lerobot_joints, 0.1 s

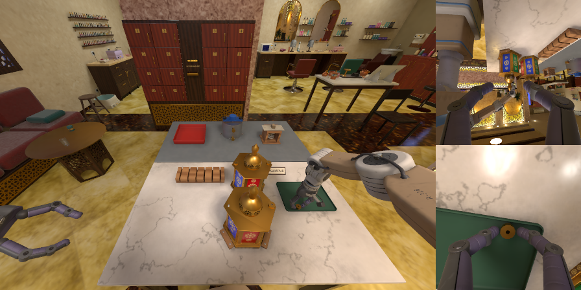R joints 71 36 -120 42 -53 21 16, 404 -460 22, -7 4 -100, 1 100 4, 28, tips 0 -23 145, 0 21 146. L joints 69 90 -74 110 -54 46 -51, 303 327 320, 9 -82 -57, 99 11 0, 49, tips 0 33 146, 0 -32 147. Torso joints 621. Base. Camera 101 -12 702, 77 -12 -63, -15 -99 0
{"right_j1.pos": 71.2, "right_j2.pos": 35.9, "right_j3.pos": -119.8, "right_j4.pos": 42.1, "right_j5.pos": -52.7, "right_j6.pos": 20.6, "right_j7.pos": 16.2, "right_grip.pos": 22, "right_thumb_x.pos": 0.0, "right_thumb_y.pos": -23.3, "right_thumb_z.pos": 145.4, "right_index_x.pos": 0.0, "right_index_y.pos": 21.3, "right_index_z.pos": 145.6, "left_j1.pos": 69.2, "left_j2.pos": 90.1, "left_j3.pos": -73.9, "left_j4.pos": 109.6, "left_j5.pos": -54.1, "left_j6.pos": 46.2, "left_j7.pos": -51.0, "left_grip.pos": 39, "left_thumb_x.pos": 0.0, "left_thumb_y.pos": 33.0, "left_thumb_z.pos": 146.1, "left_index_x.pos": 0.0, "left_index_y.pos": -32.3, "left_index_z.pos": 146.8, "t1.pos": 621.3, "forward.pos": 0.0, "left.pos": 0.0, "turn_left.pos": 0.0}

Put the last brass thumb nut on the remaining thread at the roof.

{"right_j1.pos": 71.2, "right_j2.pos": 36.0, "right_j3.pos": -119.7, "right_j4.pos": 42.2, "right_j5.pos": -52.6, "right_j6.pos": 20.4, "right_j7.pos": 16.3, "right_grip.pos": 29, "right_thumb_x.pos": 0.0, "right_thumb_y.pos": -26.3, "right_thumb_z.pos": 146.4, "right_index_x.pos": 0.0, "right_index_y.pos": 27.1, "right_index_z.pos": 146.9, "left_j1.pos": 69.2, "left_j2.pos": 90.1, "left_j3.pos": -73.9, "left_j4.pos": 109.6, "left_j5.pos": -54.1, "left_j6.pos": 46.2, "left_j7.pos": -51.0, "left_grip.pos": 39, "left_thumb_x.pos": 0.0, "left_thumb_y.pos": 33.4, "left_thumb_z.pos": 145.6, "left_index_x.pos": 0.0, "left_index_y.pos": -33.4, "left_index_z.pos": 146.4, "t1.pos": 621.3, "forward.pos": 0.0, "left.pos": 0.0, "turn_left.pos": 0.0}
